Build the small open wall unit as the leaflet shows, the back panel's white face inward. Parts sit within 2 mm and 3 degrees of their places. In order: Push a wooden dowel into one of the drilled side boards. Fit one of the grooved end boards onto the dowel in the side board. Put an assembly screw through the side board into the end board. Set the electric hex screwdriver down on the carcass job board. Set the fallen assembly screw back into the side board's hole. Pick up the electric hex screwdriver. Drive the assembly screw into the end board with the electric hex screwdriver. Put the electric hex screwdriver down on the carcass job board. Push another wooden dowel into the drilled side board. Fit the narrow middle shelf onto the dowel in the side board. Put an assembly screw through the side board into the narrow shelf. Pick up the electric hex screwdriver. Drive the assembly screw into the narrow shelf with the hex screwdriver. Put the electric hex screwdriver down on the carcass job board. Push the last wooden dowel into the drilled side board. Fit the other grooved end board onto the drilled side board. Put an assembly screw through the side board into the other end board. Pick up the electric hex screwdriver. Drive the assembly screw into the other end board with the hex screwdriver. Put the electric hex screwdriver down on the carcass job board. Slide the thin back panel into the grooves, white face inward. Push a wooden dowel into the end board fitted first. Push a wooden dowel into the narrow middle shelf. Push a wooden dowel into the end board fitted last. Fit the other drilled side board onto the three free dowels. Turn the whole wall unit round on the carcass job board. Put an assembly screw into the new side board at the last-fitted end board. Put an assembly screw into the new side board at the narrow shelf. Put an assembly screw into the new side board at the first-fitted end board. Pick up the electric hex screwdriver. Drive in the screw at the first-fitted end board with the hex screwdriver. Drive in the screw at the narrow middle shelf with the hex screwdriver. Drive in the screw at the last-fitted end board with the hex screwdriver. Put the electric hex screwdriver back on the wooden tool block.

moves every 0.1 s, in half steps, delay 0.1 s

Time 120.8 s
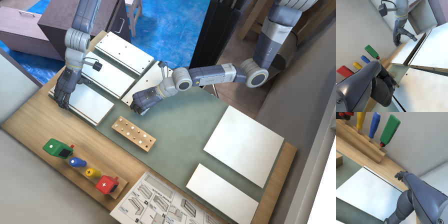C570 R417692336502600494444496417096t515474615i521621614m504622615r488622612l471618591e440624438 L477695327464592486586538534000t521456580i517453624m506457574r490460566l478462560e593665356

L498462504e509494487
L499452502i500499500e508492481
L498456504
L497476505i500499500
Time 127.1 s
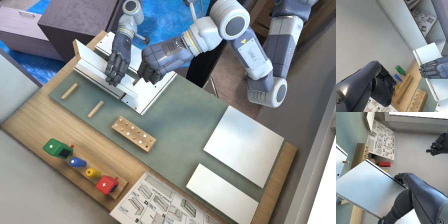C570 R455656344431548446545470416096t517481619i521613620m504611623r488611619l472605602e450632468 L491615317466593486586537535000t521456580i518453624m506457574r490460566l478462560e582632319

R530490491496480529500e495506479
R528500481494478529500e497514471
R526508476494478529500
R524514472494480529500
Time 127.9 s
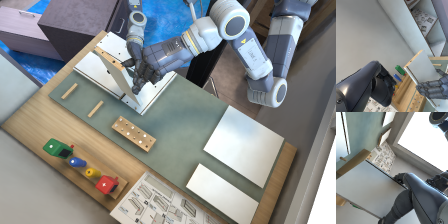C570 R469655332440511421579494439096t517481619i522613621m505611623r488611619l472605602e458645464 L491615317466593486586537535000t521456580i518453624m506457574r490460566l478462560e582632319

R505530494498492512500
R500530500
R498524504
hold
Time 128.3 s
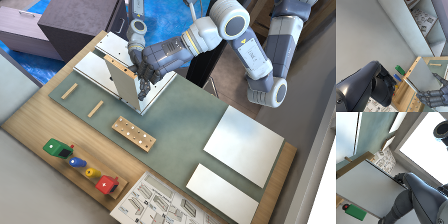C570 R471660329443506418582500443096t517481619i522613621m505611623r488611619l472605602e473657464 L491615317466593486586537535000t521456580i518453624m506457574r490460566l478462560e582632319

hold
hold
hold
hold
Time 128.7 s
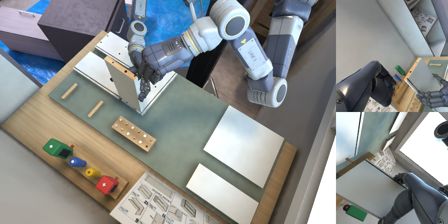C570 R471660329443506418582500443096t517481619i522613621m505611623r488611619l472605602e474657464 L491615317466593486586537535000t521456580i518453624m506457574r490460566l478462560e582632319

R498510508e494496495
R497510510e502500496
Re491498495
Rt494511503i500486505r500493502
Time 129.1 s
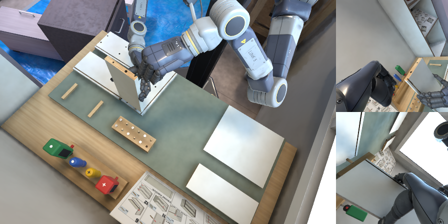C570 R471660329443506418582500443096t517481619i522613621m505611623r488611619l472605602e477658465 L491615317466593486586537535000t521456580i518453624m506457574r490460566l478462560e582632319

hold
hold
R496512507 L472514524
R498516508501498503500 L445526541
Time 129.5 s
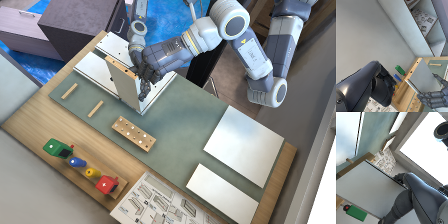C570 R471660329443506418582500443096t516479619i522612621m505610623r489610619l472605602e477659464 L490616317466593486586537535000t521456580i518453624m506457574r490460566l478462560e581633320

R496518507 L434532549
R495520506 L437536546
R496520507 L462536530
R501518507 L487534511e521522507
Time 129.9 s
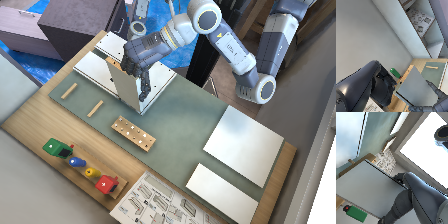C570 R471663329444505417583501444096t516480619i522612621m505610623r489610619l472605602e483661464 L477623327466593486586537535000t521456580i518453624m506457574r490460566l478462560e573635324

R500516504 L499528502
R500516504 L501522503
R497516505 L500516504
R499516506 L499518506
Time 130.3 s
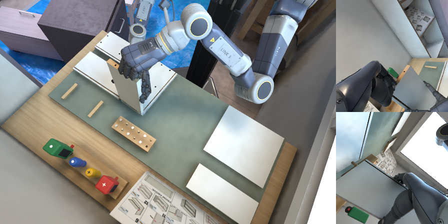C570 R472665329444505417583501444096t516480619i522612621m505610623r488610619l472605602e487663464 L477628327466593486586537535000t521456580i518453624m506457574r490460566l478462560e575637325

R497514505 L498516504
R498516504t497509502i500489503m500493501r501495502 L498520504
R498516504t499503501i500496502m500498501r500498501 L499520502i499499500
Rt500499500i500501500m500501500r500501499l500501499 L496518503
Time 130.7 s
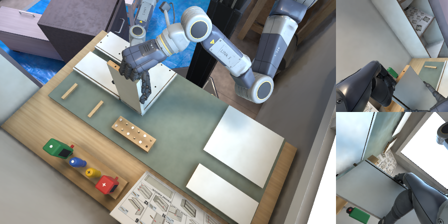C570 R472667329444505417583501444096t516480619i522612621m504611623r488611620l472605602e490664463 L477630327465592486586538535000t521456580i517452625m506457574r490460566l478462560e576639326

Rt500498499i500502499m500502499r500502498l500502498 L496518503
R498510504t500497498i500502498m501503497r501503498l500504497 L496520503i499498501
Rt501496497i501503497m501504497r500504497l500505497 L497520501
Rt499492494i500508494m500509494r500509494l500511491 L497524501
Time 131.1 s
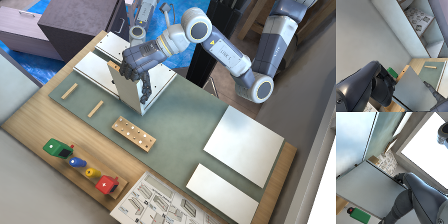C570 R472667330444505417583501444096t516476617i521615619m505614621r488614617l472608600e490664463 L477631327464592486586539534000t521456580i517451625m506457574r490460566l478462560e576639326

Rt496495496i500506495 L497530501i500501500
Rt499499498i499503497l500506494 L496534500
L495538502i500504499
Rr499501500l500501500 L495542502
